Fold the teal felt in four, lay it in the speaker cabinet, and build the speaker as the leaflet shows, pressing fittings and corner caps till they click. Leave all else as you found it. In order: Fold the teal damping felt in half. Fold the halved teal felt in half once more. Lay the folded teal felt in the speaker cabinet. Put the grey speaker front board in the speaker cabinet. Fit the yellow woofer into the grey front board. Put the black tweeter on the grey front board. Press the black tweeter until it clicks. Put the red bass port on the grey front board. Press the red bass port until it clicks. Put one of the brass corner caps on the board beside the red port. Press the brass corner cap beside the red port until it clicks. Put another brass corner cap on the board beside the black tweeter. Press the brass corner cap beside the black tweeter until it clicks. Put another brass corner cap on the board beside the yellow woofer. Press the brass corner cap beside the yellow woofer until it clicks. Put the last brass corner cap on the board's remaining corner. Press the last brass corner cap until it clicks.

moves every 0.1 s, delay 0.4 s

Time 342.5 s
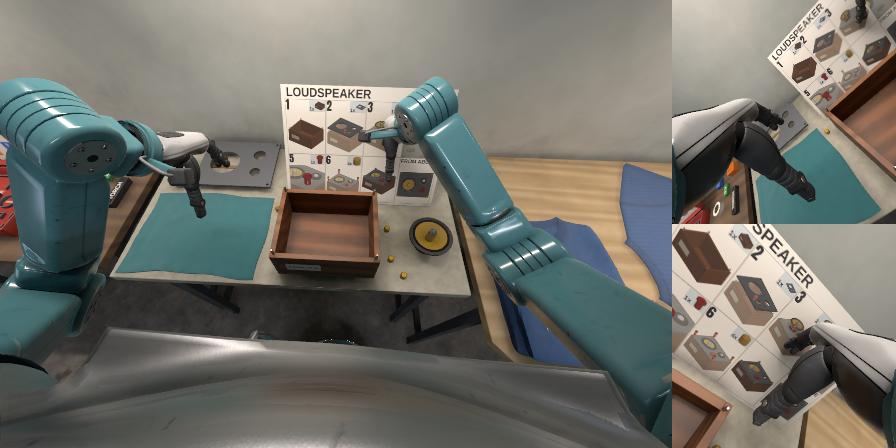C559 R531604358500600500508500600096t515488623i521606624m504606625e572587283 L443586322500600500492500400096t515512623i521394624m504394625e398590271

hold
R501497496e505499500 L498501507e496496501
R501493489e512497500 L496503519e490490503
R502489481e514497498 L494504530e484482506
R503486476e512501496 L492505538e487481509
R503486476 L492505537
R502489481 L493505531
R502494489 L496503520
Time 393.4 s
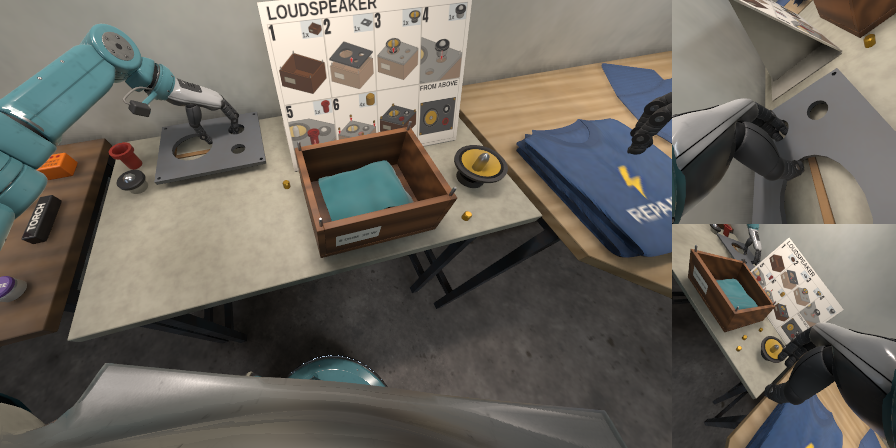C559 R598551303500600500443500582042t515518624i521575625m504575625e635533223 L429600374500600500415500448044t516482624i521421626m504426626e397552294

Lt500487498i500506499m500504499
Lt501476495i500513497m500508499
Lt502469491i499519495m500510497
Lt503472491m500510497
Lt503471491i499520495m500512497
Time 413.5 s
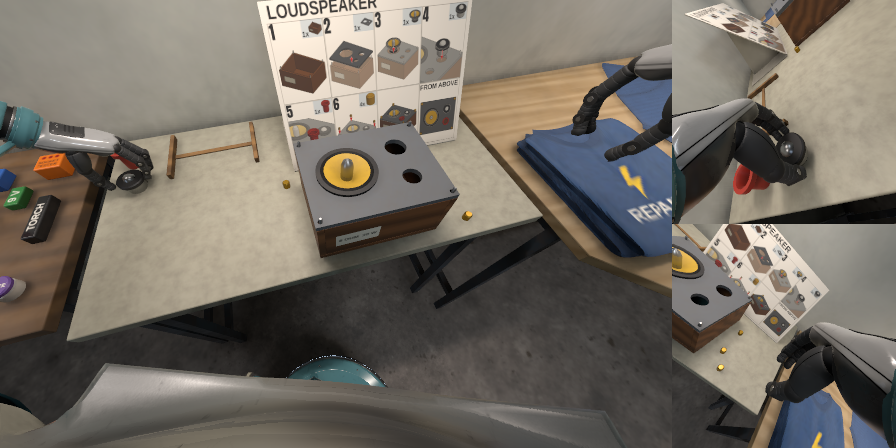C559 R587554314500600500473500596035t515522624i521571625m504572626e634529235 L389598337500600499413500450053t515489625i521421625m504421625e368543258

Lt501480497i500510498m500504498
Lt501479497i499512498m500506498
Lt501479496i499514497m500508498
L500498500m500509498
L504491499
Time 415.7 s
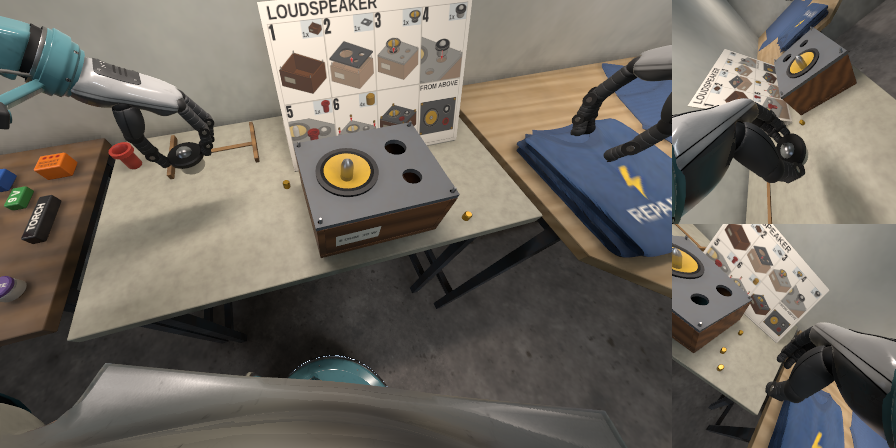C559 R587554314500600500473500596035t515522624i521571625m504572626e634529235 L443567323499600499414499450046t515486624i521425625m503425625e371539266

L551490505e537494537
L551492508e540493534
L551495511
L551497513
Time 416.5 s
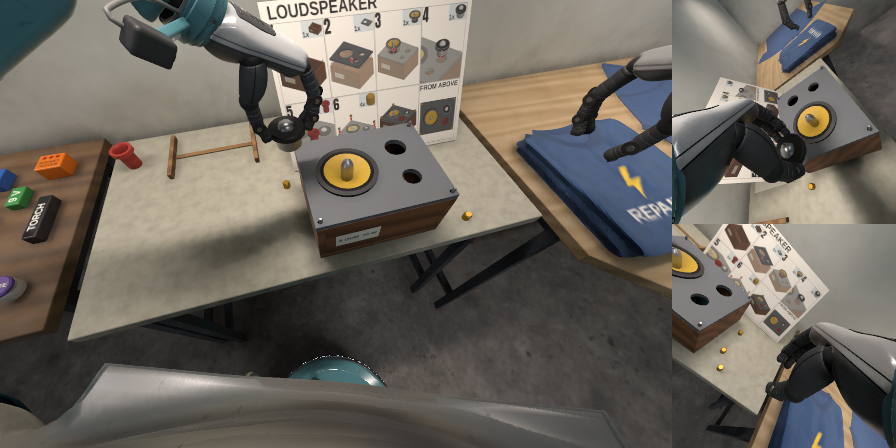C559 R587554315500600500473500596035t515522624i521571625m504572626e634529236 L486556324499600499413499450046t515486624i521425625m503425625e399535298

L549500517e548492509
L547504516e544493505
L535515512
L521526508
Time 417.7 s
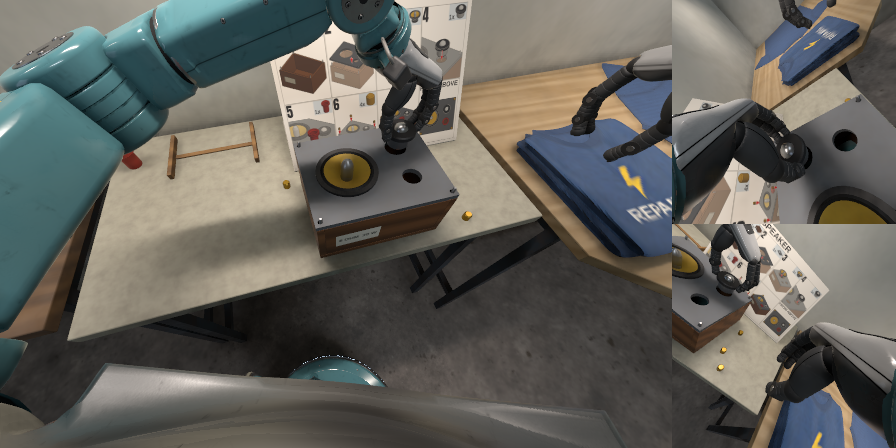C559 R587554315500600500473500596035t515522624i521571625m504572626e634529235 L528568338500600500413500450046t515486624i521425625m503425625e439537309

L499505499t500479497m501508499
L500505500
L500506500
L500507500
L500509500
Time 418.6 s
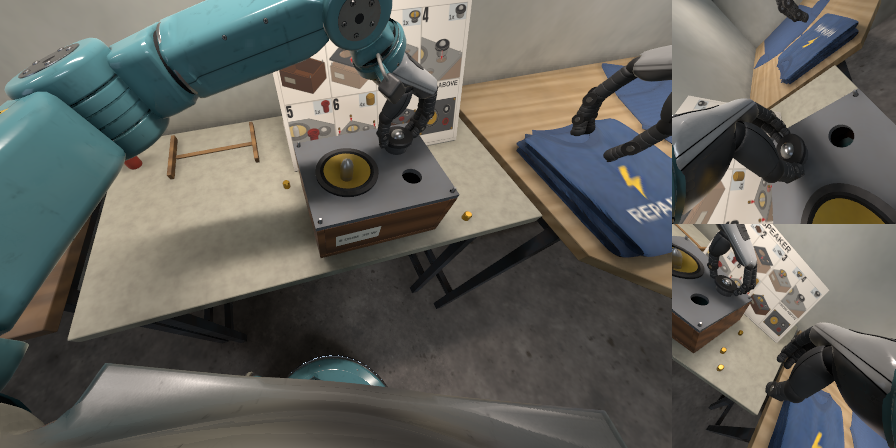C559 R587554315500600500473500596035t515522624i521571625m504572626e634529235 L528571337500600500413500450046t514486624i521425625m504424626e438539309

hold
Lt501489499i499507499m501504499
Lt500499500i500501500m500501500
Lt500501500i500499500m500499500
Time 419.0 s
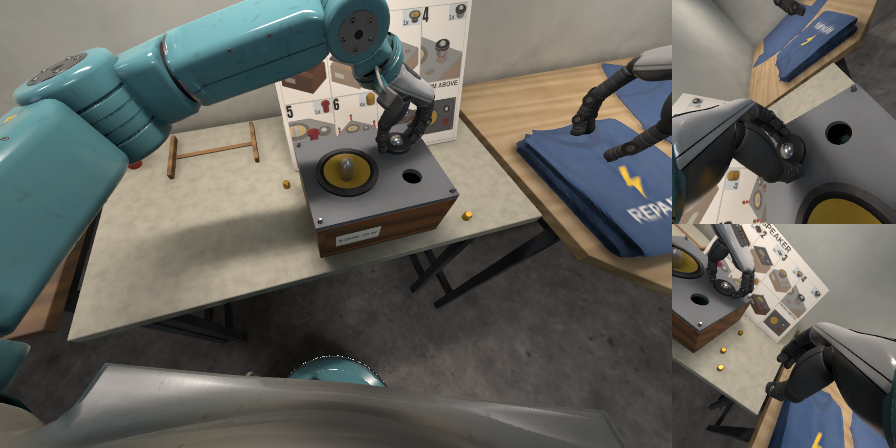C559 R587554315500600500473500596035t515522624i521571625m504572626e634529235 L528574337500600500413500450047t514487624i521425625m504424626e438541309

Lt500501500i500498500m500498500
Lt500502500i500498500m500498500
Lt500502500i500497500m500497500
Lt501503500i500494500m500494500
Lt501501500i500495500m500495499
Lt501500500i500497500
Lt501499500
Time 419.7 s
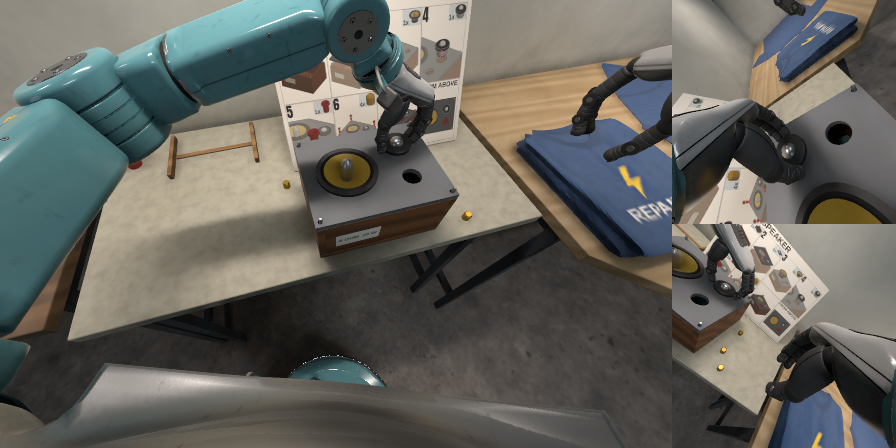C559 R587554315500600500473500596035t515522624i521571625m504572626e634529235 L528574337500600500413500450052t514489624i521422625m504422626e438541309

L500498500
L499495499
L499492499m500501500
L499491500
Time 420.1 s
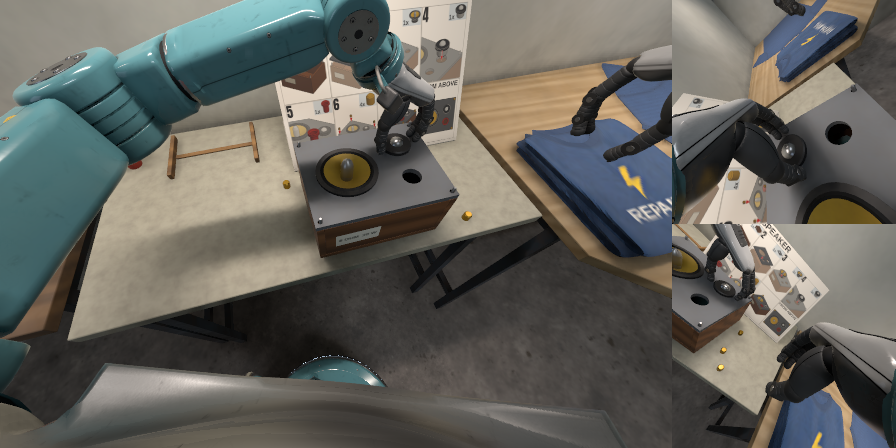C559 R587554315500600500473500596035t515522624i521571625m504572626e634529235 L528574337500600500413500450058t514491624i521417625m504417625e438541309

L499493500
hold
hold
hold
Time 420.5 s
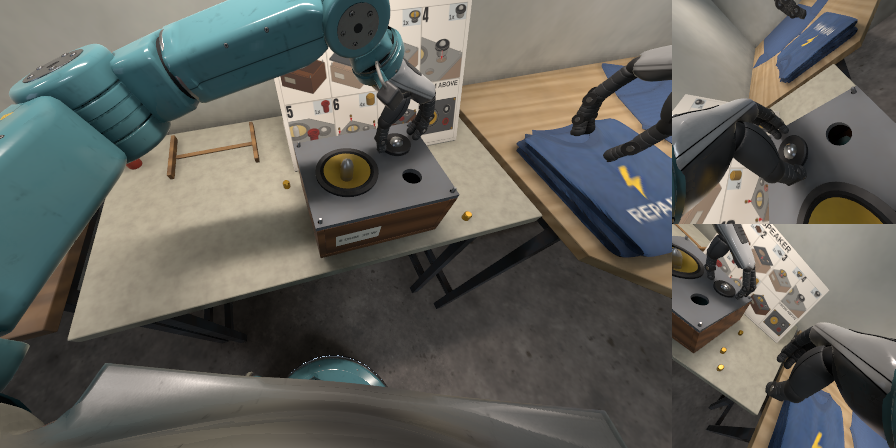C559 R587554315500600500473500596035t515522624i521571625m504572626e634529235 L528572337500600500414500450057t515490624i521417625m504417625e438539309

Lt500494500i500506500m500505500
Lt500489500i500511500m500511500
Lt500488500i500512500m500512500
Lt500489500i500505500m500510500
Lt500497500i500505500m500505500
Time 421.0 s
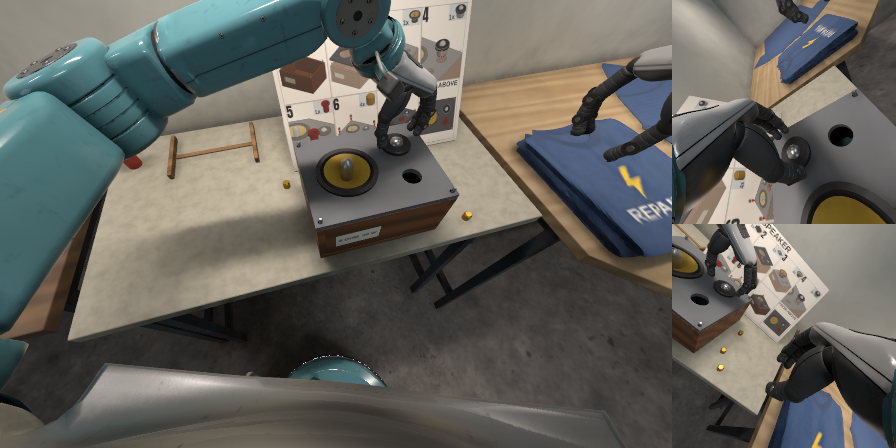C559 R587554315500600500473500596035t515522624i521571625m504572626e634529235 L528570337500600500413500450057t515490624i521417625m504417625e438539309

Lt500497500
hold
L500503500t501491498i500506499m500503499
L500506500t500498500i500502500m500501500
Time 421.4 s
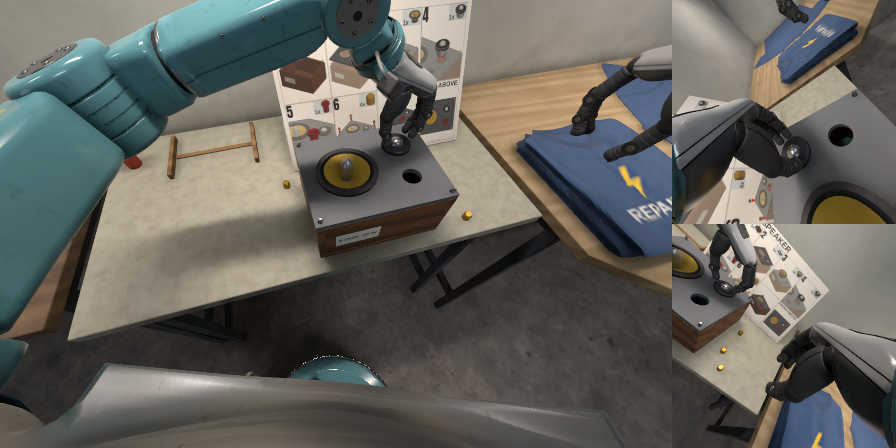C559 R587554315500600500473500596035t515522624i521571625m504572626e634529235 L528571337500600500413500450031t515476625i521429625m504431625e438539309

L500507500i500499500
L500507500t499503501m500499501
L500509500t499503500
L499511500t499504500
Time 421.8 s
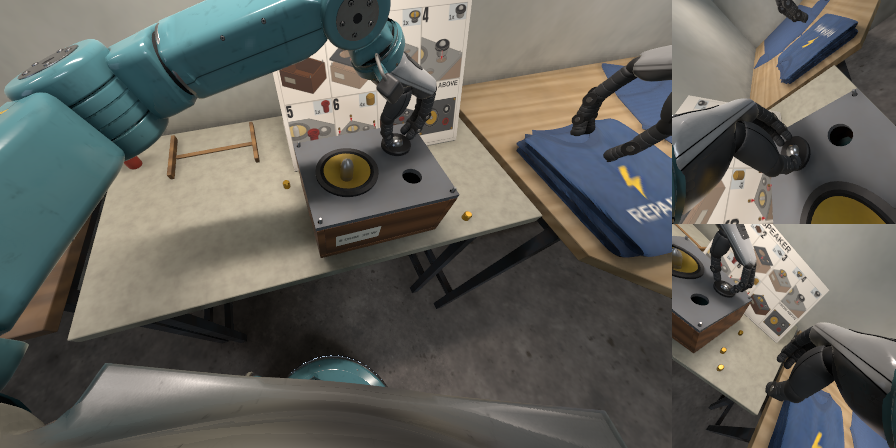C559 R587554315500600500473500596035t515522624i521571625m504572626e634529235 L528572337500600500413500450023t516471624i521434625m504433625e437540309

L499513500i500497501
L499513500t499504501m500498501
Lt500505502
Li500496501
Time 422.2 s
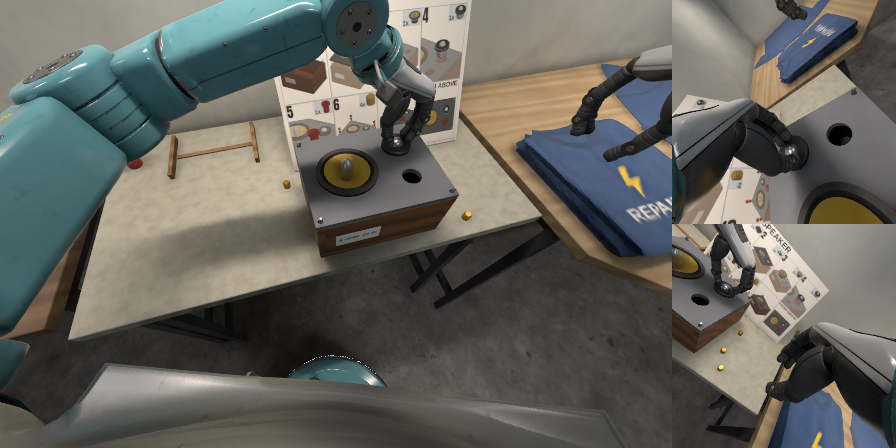C559 R587554315500600500473500596035t515522624i521571625m504572626e634529236 L528572338501600500413501450024t515473624i521433625m504433625e437540310

Lt500506502m500498501
hold
L500500501t500513501i500490500m501492500
L500499501t500521501i500482500m501484500
L500492500t500528499i500476499m501479499
L499479499t500515499i500486500m500485500
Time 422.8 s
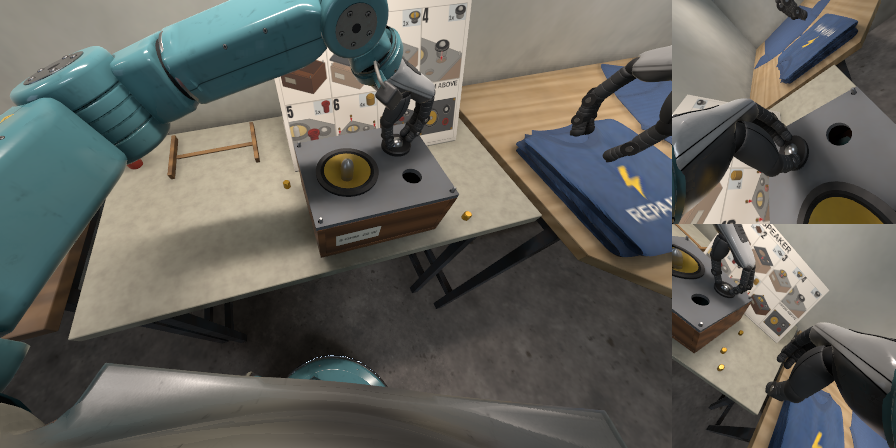C559 R587554315500600500473500596035t515522624i521571625m504572626e634529236 L528572338501600500414501450024t515472624i521433625m504432625e437541310

L490473501500499500500t500504499i500496500m499494500
L473479504500497500500
L458490505500496500500
L449501506500495500500m500501500
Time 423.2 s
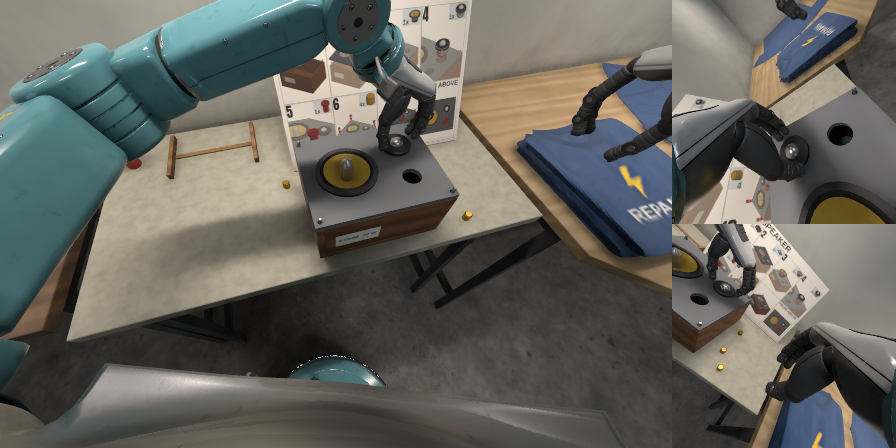C559 R587554314500600500473500596035t515522624i521571625m504572626e634529235 L528571337500600499413500450058t515490625i521416625m505418625e438539309

L447507506500495500500e453505490
L446509507499494501500
L446509506499494501500
L446509506500495500500
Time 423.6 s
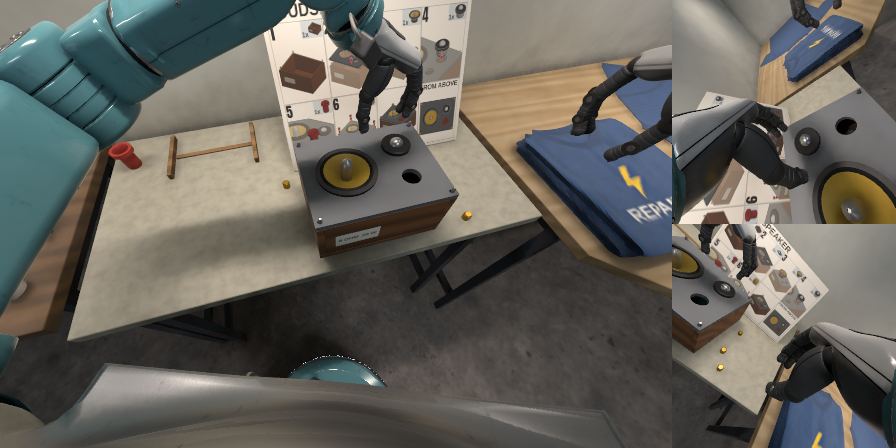C559 R587554315500600500473500596035t515522624i521571625m504572626e634529235 L517563338500600500415500447067t515494624i521412625m504412625e430536309

L447509507500495500500
L446509507499495501500
L446509506499494501500e464502475
L446509506500494500500e466500473
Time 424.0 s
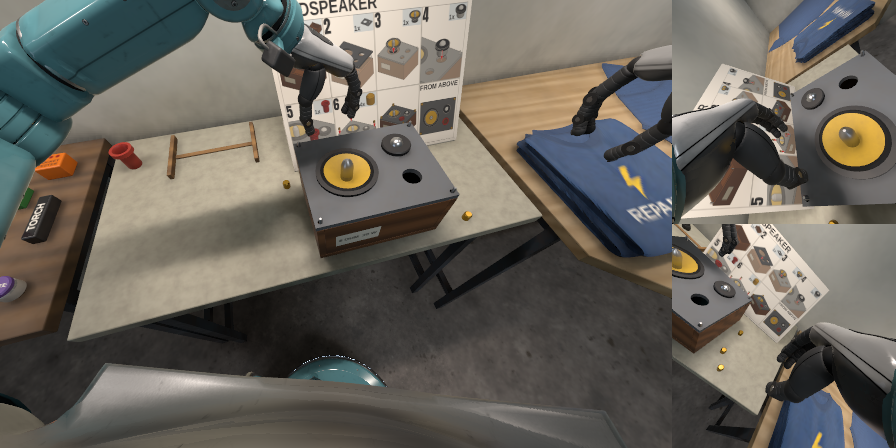C559 R587554314499600500473500596035t515522624i521571625m504572626e634529235 L494566341500600500420500440067t515494624i521412625m504413625e410539303

L447509506500495500500
L447509507500495501500
L446509507500494501500
L446509507500494500500
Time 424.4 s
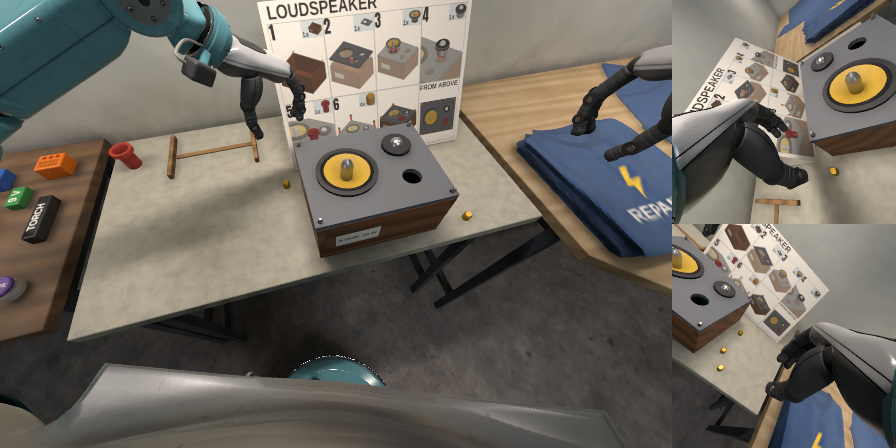C559 R587554314499600500473500596035t515522624i521571625m504572626e634529235 L469570344500600500426500433067t515494624i521412625m504413625e389542290

L446509506500495500500
L446509506499495500500
L447509506499494500500
L447509506500494501500
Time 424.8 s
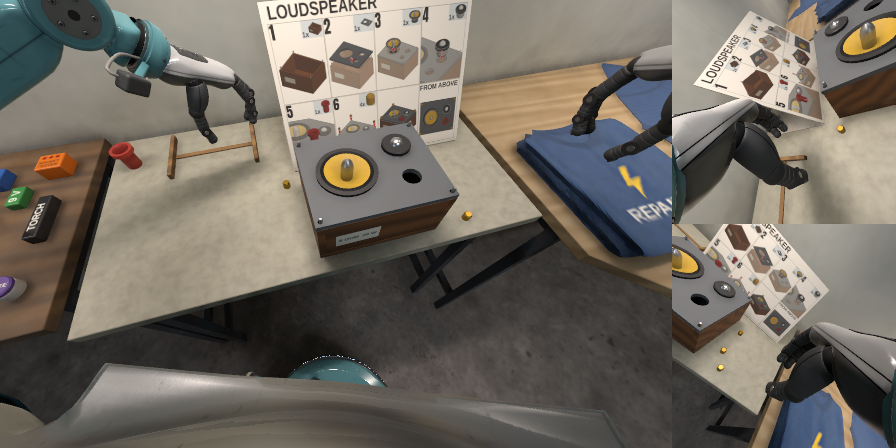C559 R587554314499600500473500596035t515522624i521571625m504572626e634529235 L448573347500600500431500428067t515494624i521412625m504413625e381542282

L446509507500494501500e491494484
L446509507500495500500
L446508506500495500500
L446509506500494501500
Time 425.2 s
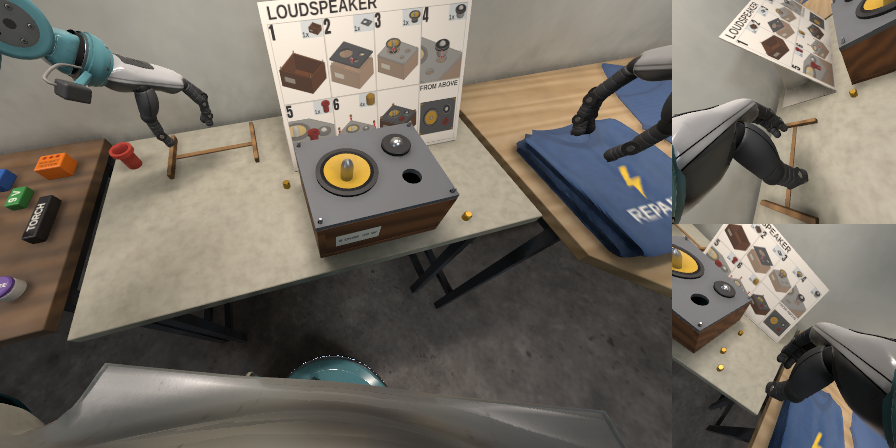C559 R587554314500600500473500596035t515522624i521571625m504572626e634529235 L423578350501600499438500422067t515494624i521412625m504413625e373542269

L448509506500494501500
L452509506500495501500
L462511505500496500500
L477514503
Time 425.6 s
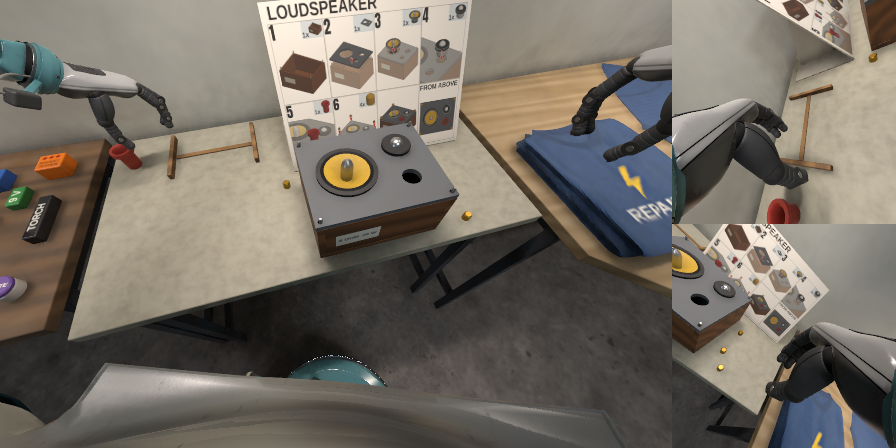C559 R587554315500600500473500596035t515522624i521571625m504572626e634529235 L402581352501600499443500418067t515494624i521412625m504413625e371541265

L490513501500499501500
L497507500
L500502500
hold
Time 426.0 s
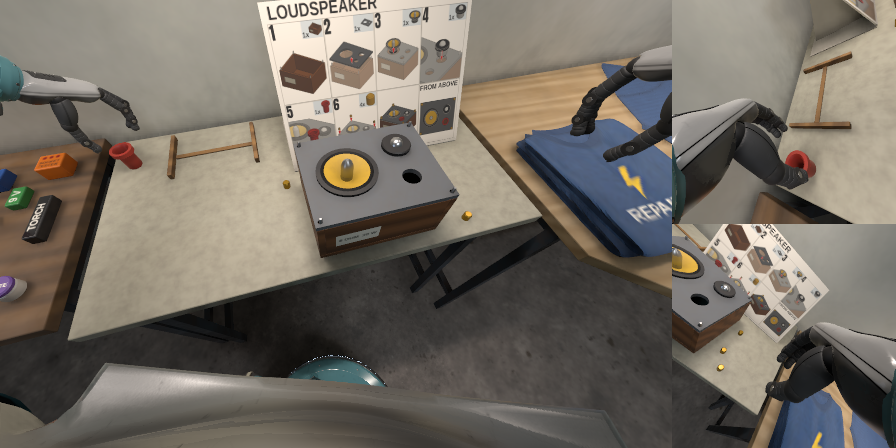C559 R587554315500600500473500596035t515522624i521571625m504572626e634529235 L382585355501600499449500414067t515494624i521412625m504413625e371542265

hold
hold
L500505500t500493500i500505500m500505500
L500510500
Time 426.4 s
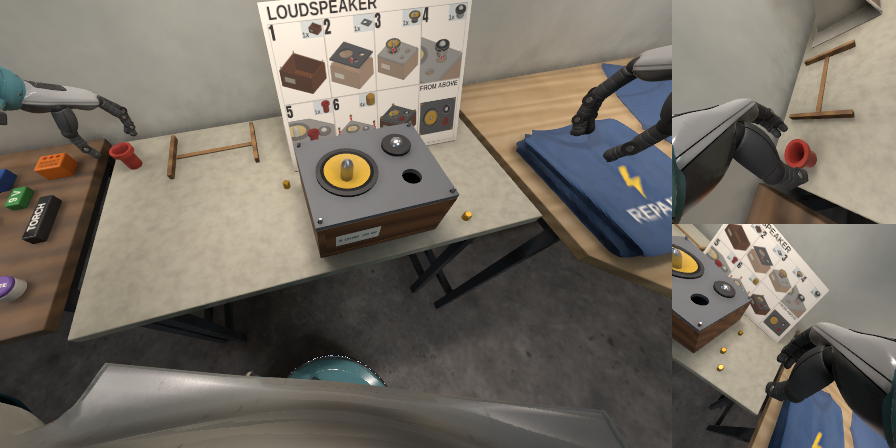C559 R587554315500600500473500596035t515522624i521571625m504572626e634529235 L380589355500600499450499413067t515494624i521412625m504413625e371543265

L500512500i500505500m500505500
L500510501t500495500i500505500m500505500
L500506500t500495500i500505500m500505500
Li500505500m500505500
L500500500t500496500i500505500m500505500
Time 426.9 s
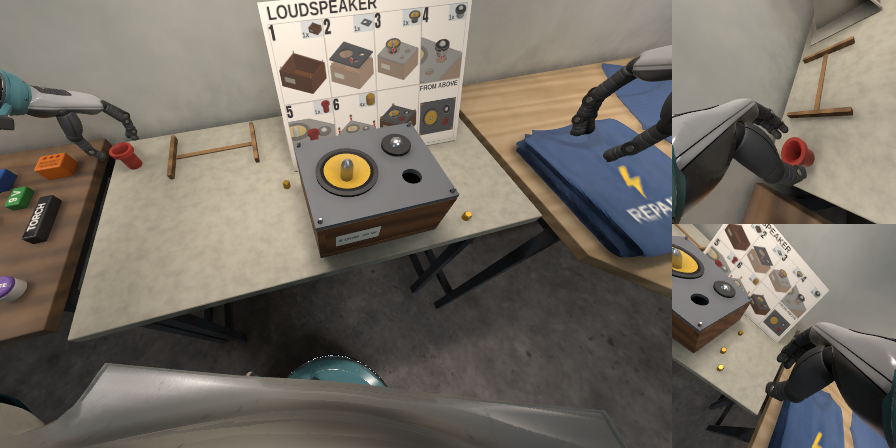C559 R587554315500600500473500596035t515522624i521571625m504572626e634529235 L380592355500600499450499413056t515488624i521417625m504417625e371544265

Lt500497500i500505500m500505500
Lt500496500i500505500m500505500
Li500505500m500505500
Lt500501500i500501500m500501500
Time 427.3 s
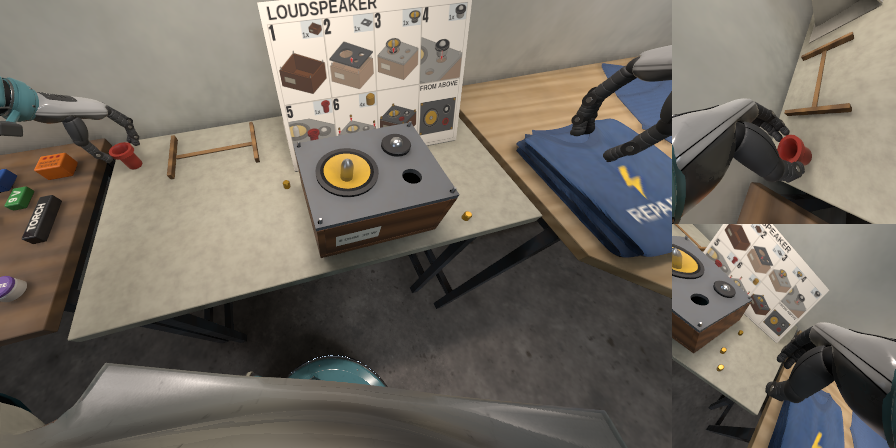C559 R587554315500600500473500596035t515522624i521571625m504572626e634529235 L380593355500600499450499413045t515484624i521423625m504423625e371544265

Lt500493499i500504499m500502499
Lt501484497i500508498m500504498
Lt501479496i500512497m500506498
hold
Lt501480496i499513497m500507498
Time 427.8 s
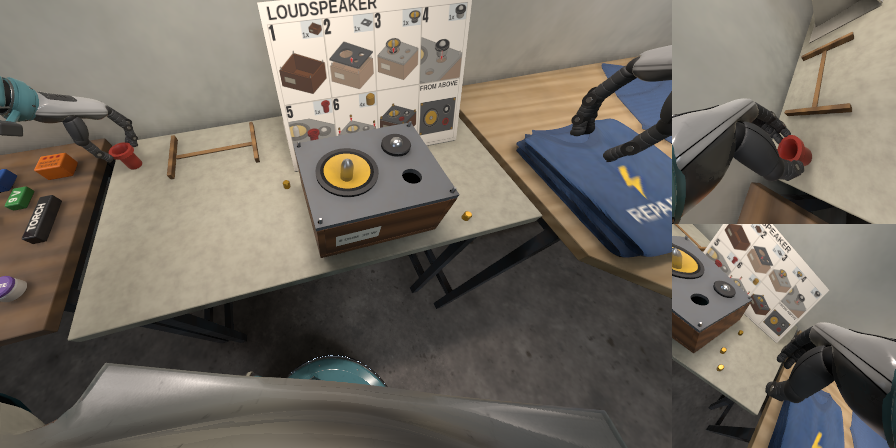C559 R587554315500600500473500596035t515522624i521571625m504572626e634529235 L380593355500600499450499413042t515483624i521427626m504427626e371544265

L501499500
L504491498t502481496
L511482495
L524478488
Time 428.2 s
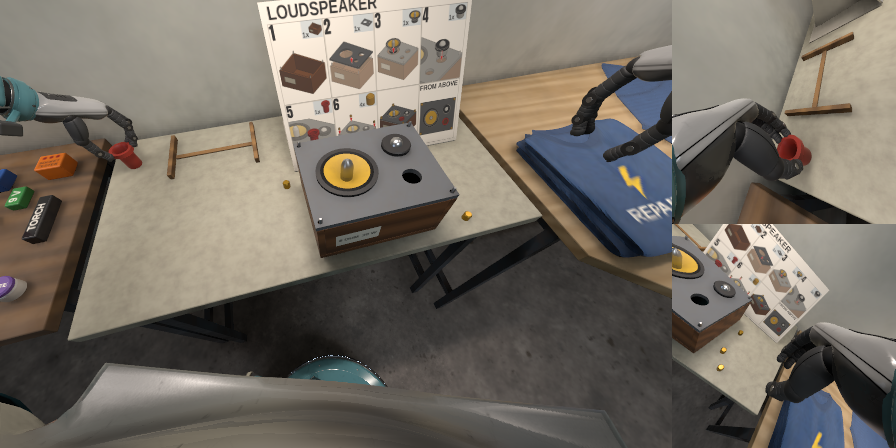C559 R587554315500600500473500596035t515522624i521571625m504572626e634529235 L380593355500600499450499413038t515481624i521428625m504427625e371544265

L536478483
L543479480
L545479479500500499500
L545479479
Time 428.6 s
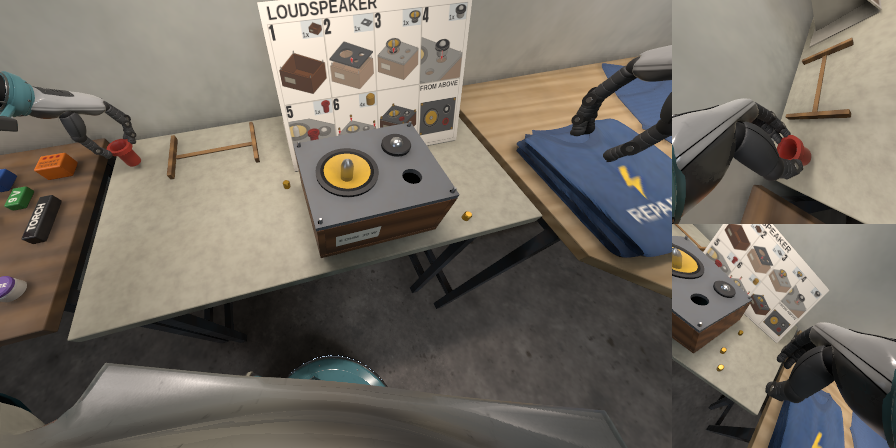C559 R587554315500600500473500596035t515522624i521571625m504572626e634529235 L383589353500600499450499413038t515481624i521428625m504427625e369542262

L545478479
L545478479
L545479479
L545479479e502495508
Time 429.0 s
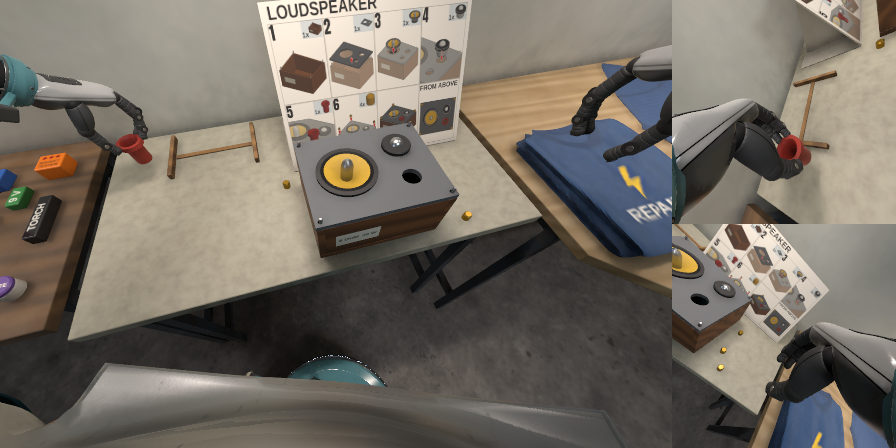C559 R587554315500600500473500596035t515522624i521571625m504572626e634529235 L401579345500600500450499413038t515481624i521428625m504427625e367539257

L545479480
L545478480
L546479479
L546480480
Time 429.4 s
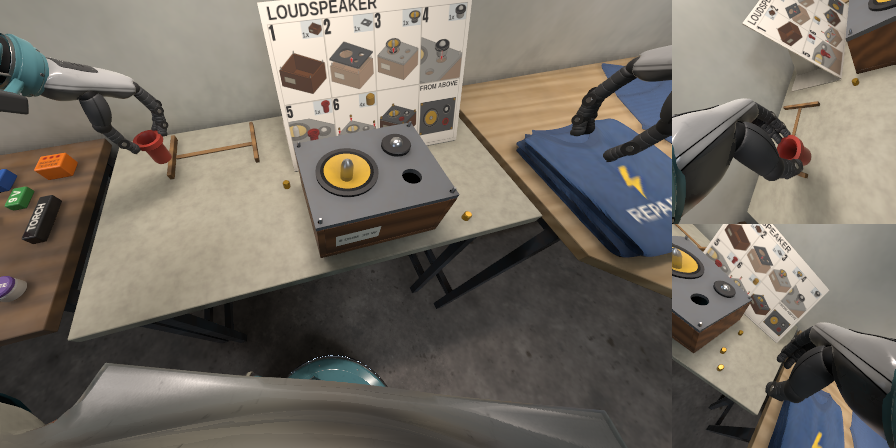C559 R587554315500600500473500596035t515522624i521571625m504572626e634529236 L421570336500600500450500413038t515481624i521428625m504427625e368537259

L547481482
L549483485
L550485486
L551487488e536489542
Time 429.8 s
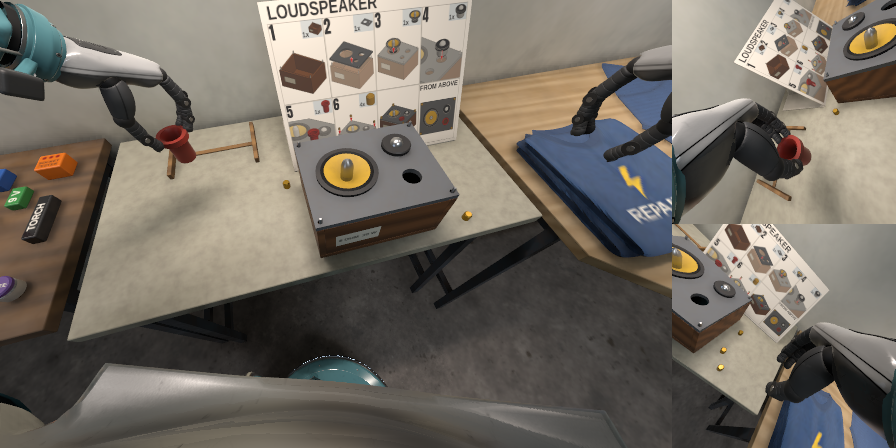C559 R587554315500600500473500596035t515522624i521571625m504572626e634529235 L440561327500600500450500413038t515481624i521428625m504427625e372536269

L552489491e541486540
L553492494e545486537
L554494497
L554496499
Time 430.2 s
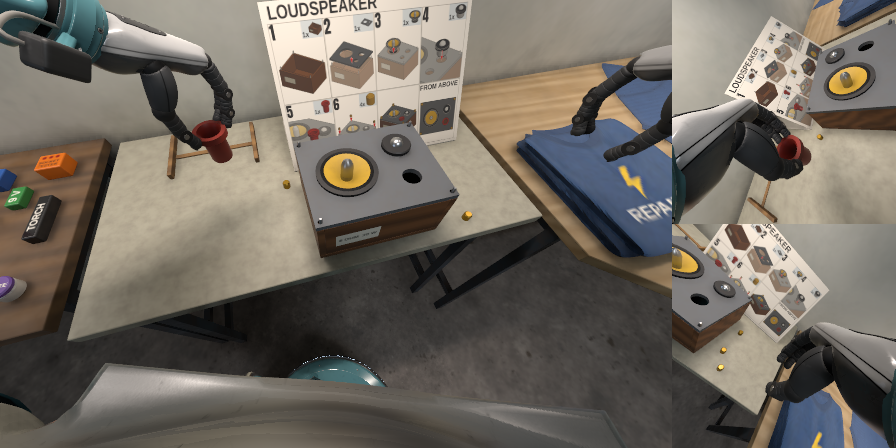C559 R587554315500600500473500596035t515522624i521571625m504572626e634529235 L458555321500600500450500413038t515481624i521428625m504427625e381535282

L554498500
L554499502
L553500503
L553501503
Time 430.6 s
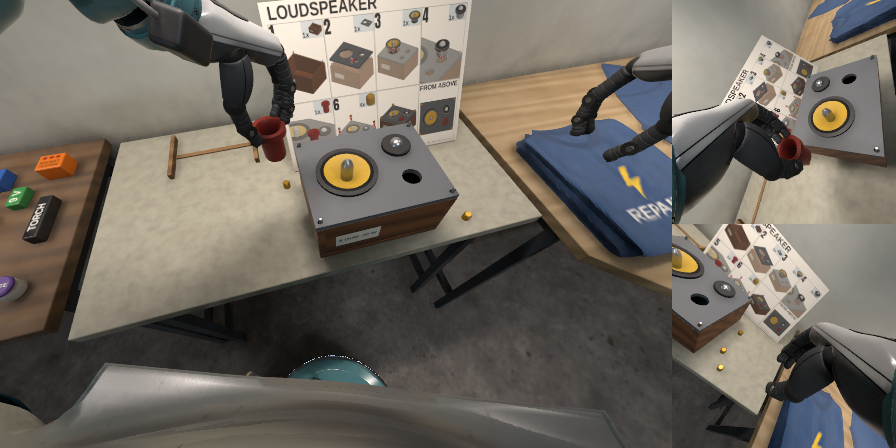C559 R587554315500600500473500596035t515522624i521571625m504572626e634529236 L484551318500600499450499413038t515481624i521428625m504427625e406528301

L554500503e550491506
L554500503e549491502
L551503503e547495499
L539514503
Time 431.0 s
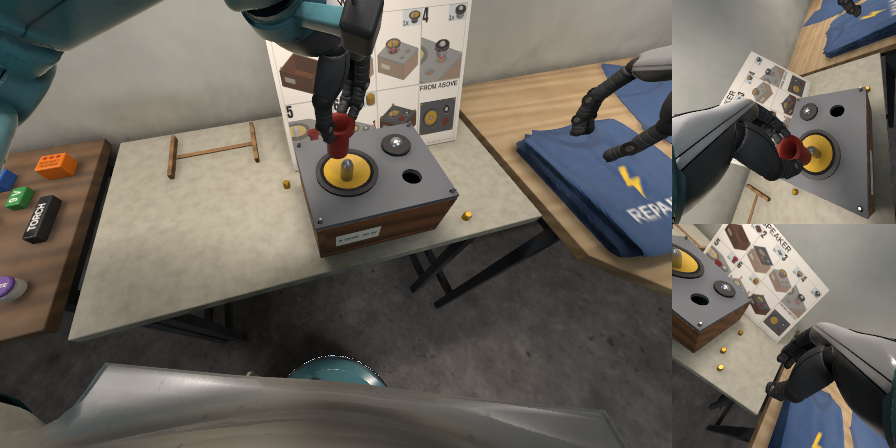C559 R587554315500600500473500596035t515522624i521571625m504572626e634529236 L504551319499600499450499413038t515481624i521428625m504427625e423526307

L524526502
L511529502
L503525501
L500514499
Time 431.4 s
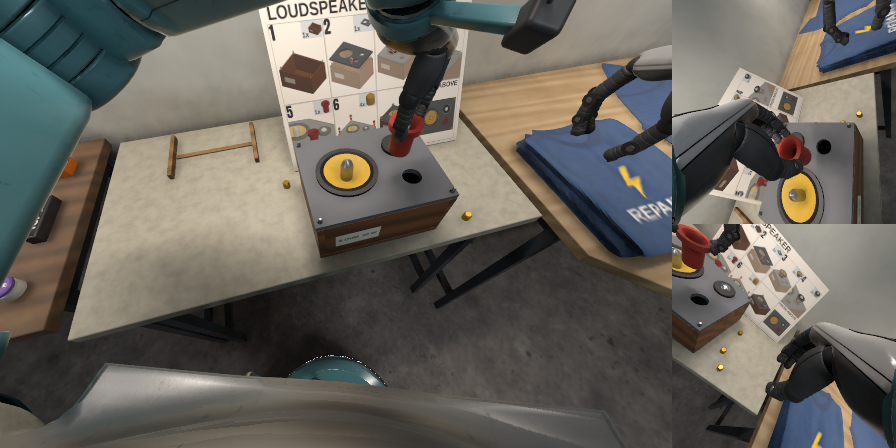C559 R587554315500600500473500596035t515522624i521571625m504572626e634529236 L529552320499600499450499413038t515481624i521428625m504427625e447523308

L499505500
hold
hold
L500500500
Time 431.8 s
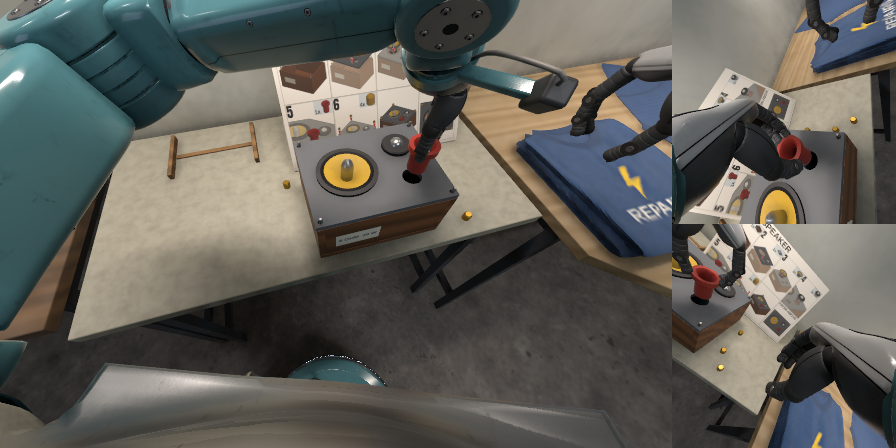C559 R587554315500600500473500596035t515522624i521571625m504572626e634529235 L533563320500600499450499413038t515481624i521428625m504427625e449529308

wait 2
L499501499
L499503498
L499505498
L499506499
L500506500
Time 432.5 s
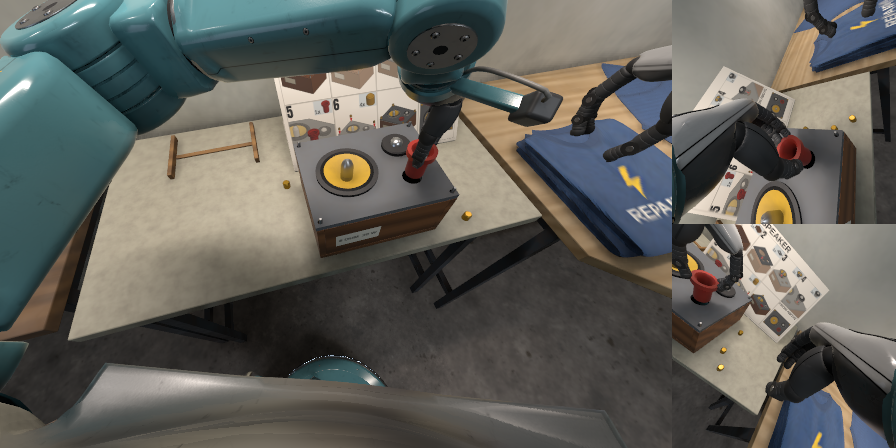C559 R587554315500600500473500596035t515522624i521571625m504572626e634529235 L533563320500600499450500413038t515481624i521428625m504427625e449529309

L500507500
L500511500
L500516500
L500518500
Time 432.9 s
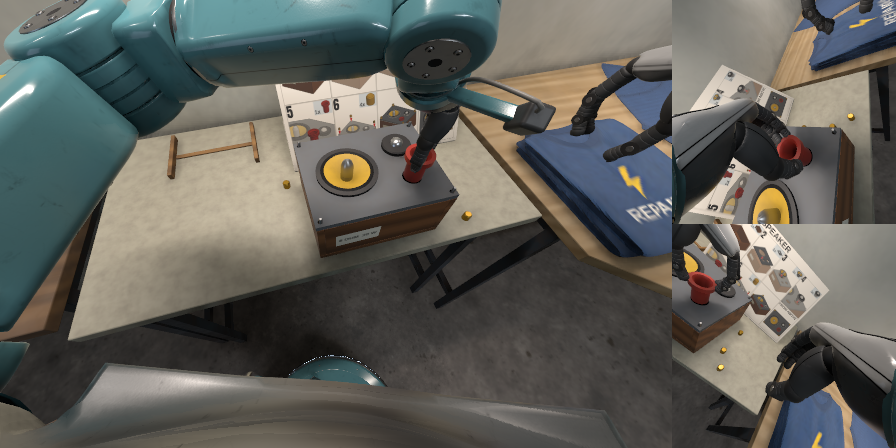C559 R587554315500600500473500596035t515522624i521571625m504572626e634529235 L533565320500600499450499413038t515481624i521428625m504427625e448531309

L500517500
L500510500
L500504499
Le500496500
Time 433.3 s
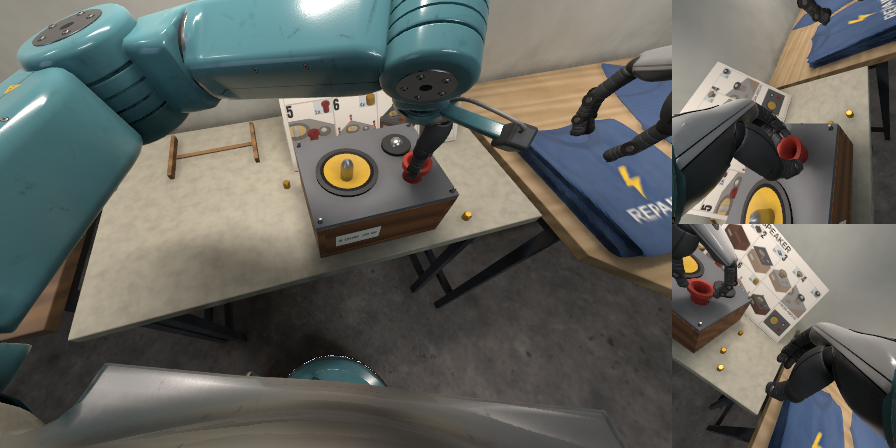C559 R587554315500600500473500596035t515522624i521571625m504572626e634529235 L533570320500600499450499413038t515481624i521428625m504427625e448533309

hold
hold
Lt500485497i500509498m501505499
Lt500495500i500503500m500502500
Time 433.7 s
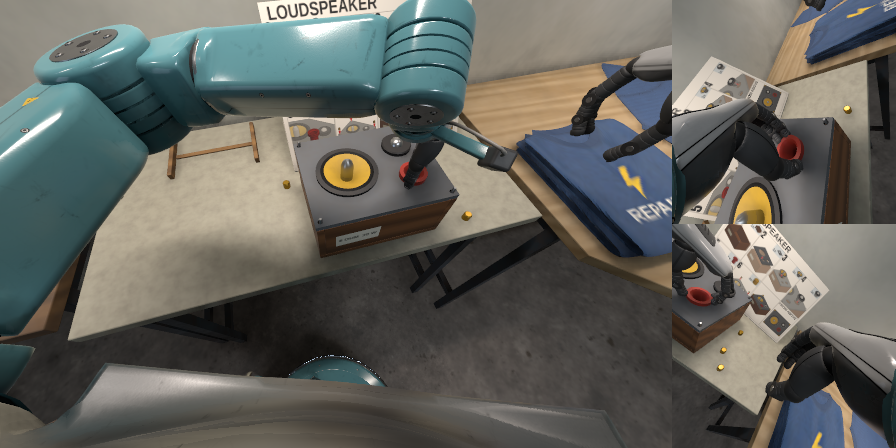C559 R587554315500600500473500596035t515522624i521571625m504572626e634529235 L533574320500600499450500413038t515480624i521428625m504427625e448535309

R500500500 Lt500501500i500499500m500499500
Lt500501500i500499500
Lt500502500i500499500m500498500
Lt500502500i500498500m500498500
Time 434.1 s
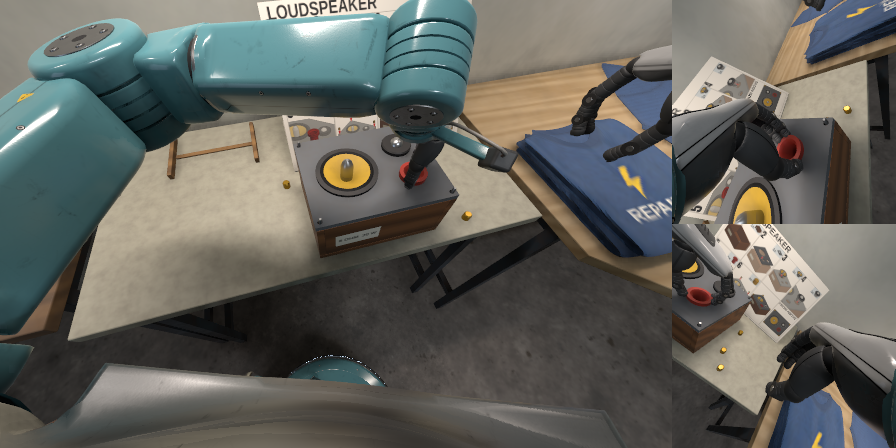C559 R587554315500600500473500596035t515522624i521571625m504572626e634529235 L533574319500600499450500413038t515480624i521427625m504427625e448535309

Lt500503500i500497500m500497500
hold
hold
Li500499500
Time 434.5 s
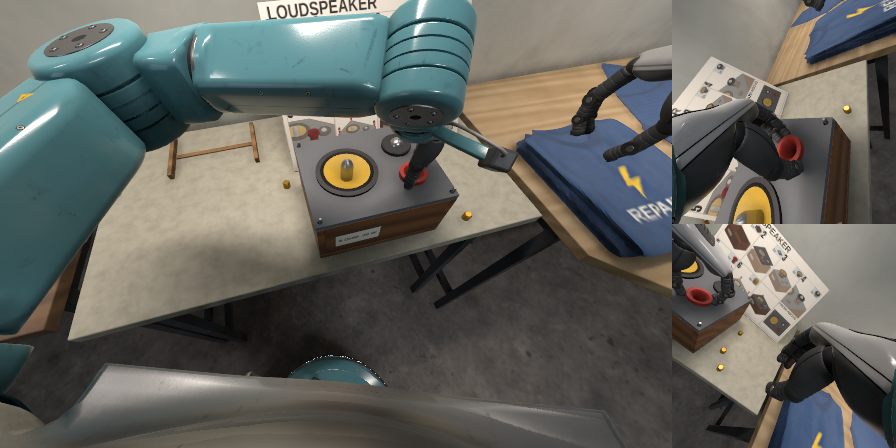C559 R587554315500600500473500596035t515522624i521571625m504572626e634529235 L533574319500600499450499413043t515483624i521425625m504424625e448535309

L500499500
L500493500i500499500
L500488499
L500491499
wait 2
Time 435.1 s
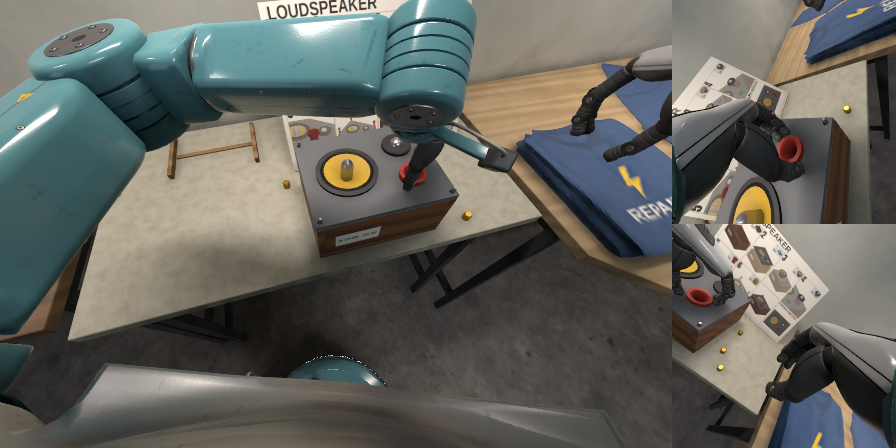C559 R587554315500600500473500596035t515522624i521571625m504572626e634529235 L533574319500600499450499413048t515485624i521422625m504422625e448534309

Lt500497500i500503500m501503500
Lt500491500i500508500m501509500
Lt500498500i500503500m500502500
Lt500494499i500503499m500502499
Lt500499500i500502500m500502500
